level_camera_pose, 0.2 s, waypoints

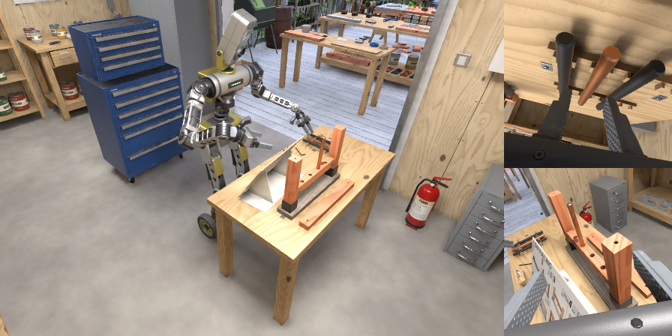R 69 715 1177, 85 40 35, 38 0 -92, 100. L 437 1086 1904, 53 68 -50, 65 5 76, 37. Base. Camera 1860, 1 59 80, 100 -2 0
R517679544585540535538500408100 L609772726553568450565505576037 B500500500

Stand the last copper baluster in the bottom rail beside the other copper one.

L609773727555567450567500574037
